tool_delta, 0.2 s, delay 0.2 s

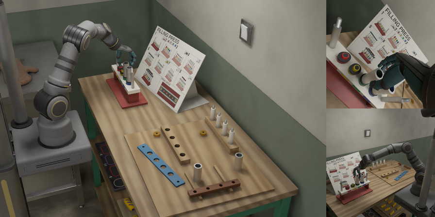R -179 911 1827, 1 100 0, 90 -1 44, 43, tips 12 11 105, 18 67 106, 4 67 105. Base. Camera 1085, 0 54 84, 100 0 0

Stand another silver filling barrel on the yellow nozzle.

R486501452500500500499t500499500i500500500m500500500 B500500500
